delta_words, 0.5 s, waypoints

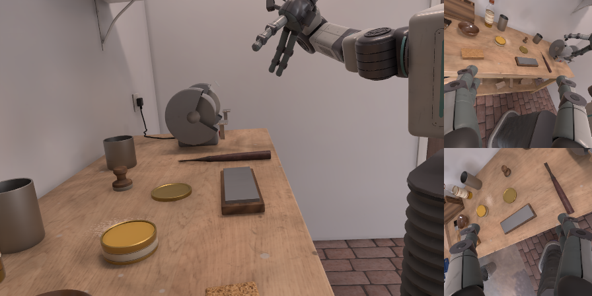R 110 -7 787, -57 81 -10, 40 38 83, 126, tips 0 -75 146, 12 74 147, -12 74 147. L 317 -22 343, -76 45 47, 30 -40 87, 126, tips 0 75 145, 12 -74 147, -12 -74 147. Camera 1168, -2 25 97, 100 7 0

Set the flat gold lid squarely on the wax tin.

R left 30 down 26 near 9 tipaway 4 ccw 5 tipleft 2 close 5t500505500i500495500m500495500
